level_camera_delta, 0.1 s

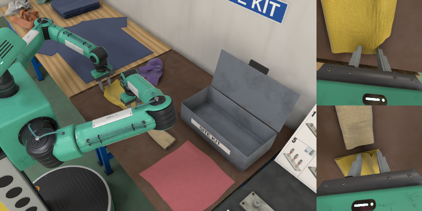R -146 988 942, -1 100 -1, -79 -2 -61, 36. L -317 987 1125, 1 100 0, -79 1 -61, 37. Base. Camera 1012, -1 71 70, 100 2 0

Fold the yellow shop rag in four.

R499493499501500500501 L500494499500500500502 B500500500
